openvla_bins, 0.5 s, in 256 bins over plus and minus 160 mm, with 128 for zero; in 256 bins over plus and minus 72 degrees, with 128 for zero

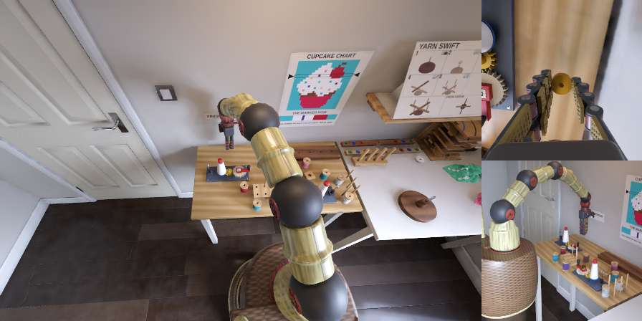R -69 -95 1129, -1 55 83, -21 -81 54, 28. Base. Camera 977, 0 -57 -82

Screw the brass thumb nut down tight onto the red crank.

163 194 78 129 95 78 35 128 128 128
